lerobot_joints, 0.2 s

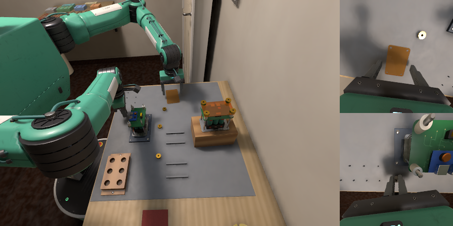R joints 93 -6 -107 109 -93 72 88, 341 141 31, 0 0 -100, 44 -90 0, 11. L joints 90 60 -104 110 86 -78 -20, 531 325 35, -2 0 -100, -94 -34 2, 80. Torso joints 578. Base. Camera 707 -286 592, -21 63 -75, 97 24 -7
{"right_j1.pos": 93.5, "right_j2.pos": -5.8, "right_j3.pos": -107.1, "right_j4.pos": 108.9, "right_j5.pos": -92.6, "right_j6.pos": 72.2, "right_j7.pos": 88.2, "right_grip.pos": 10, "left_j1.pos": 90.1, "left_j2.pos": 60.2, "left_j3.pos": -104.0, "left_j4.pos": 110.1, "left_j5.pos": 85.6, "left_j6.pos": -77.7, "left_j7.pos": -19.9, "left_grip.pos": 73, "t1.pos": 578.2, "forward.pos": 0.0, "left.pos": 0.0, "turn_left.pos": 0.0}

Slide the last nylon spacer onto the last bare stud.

{"right_j1.pos": 96.6, "right_j2.pos": -4.4, "right_j3.pos": -103.1, "right_j4.pos": 110.1, "right_j5.pos": -88.5, "right_j6.pos": 74.9, "right_j7.pos": 87.0, "right_grip.pos": 0, "left_j1.pos": 90.1, "left_j2.pos": 60.2, "left_j3.pos": -104.0, "left_j4.pos": 110.1, "left_j5.pos": 85.6, "left_j6.pos": -77.7, "left_j7.pos": -19.9, "left_grip.pos": 73, "t1.pos": 578.3, "forward.pos": 0.0, "left.pos": 0.0, "turn_left.pos": 0.0}
